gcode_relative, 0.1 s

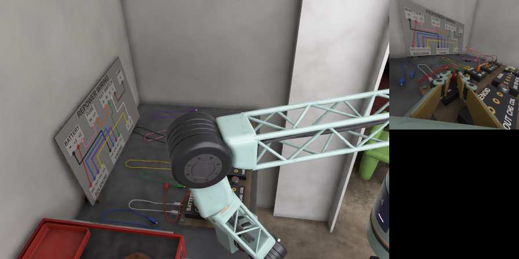R 700 -67 63, 69 -69 -22, -71 -71 0, 23. Base. Camera 528 738 1027, 17 -77 -61, -98 -18 -6

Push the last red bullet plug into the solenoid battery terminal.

G91 G1 X-7.9 Y8.5 Z8.0 A0.5 B0.3 C0.0 S23.1
